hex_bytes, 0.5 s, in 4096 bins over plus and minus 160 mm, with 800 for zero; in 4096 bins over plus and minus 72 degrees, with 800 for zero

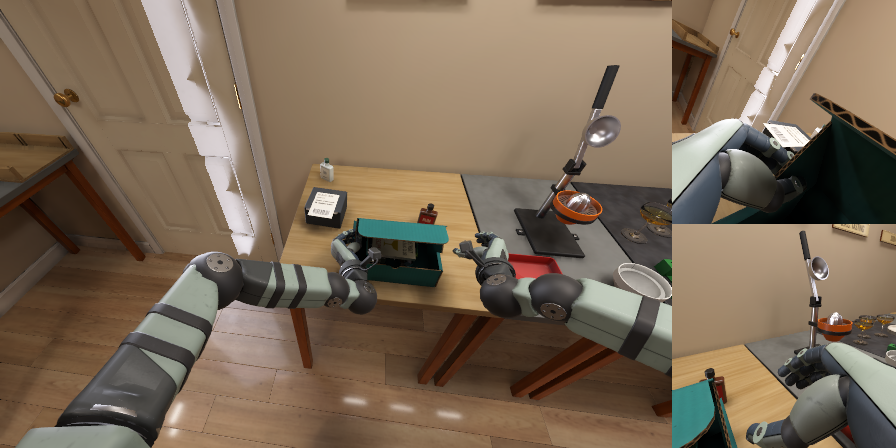R 308 492 426, -28 61 75, 87 -17 47, 54, tips 12 6 104, 18 73 105, 3 73 105, -11 80 103. L 47 545 510, 46 18 87, 88 1 -47, 0, tips 13 -29 104, 19 -42 105, 4 -42 104, -10 -41 101. Base. Head 7 45. Camera 661, 0 71 71, 100 0 0

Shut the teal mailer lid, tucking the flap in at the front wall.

B3E8EE73091B60353A4D68008008008008008008008008008007C8801800800800800800800FFF800800800800800800800800800800800800800800800800800
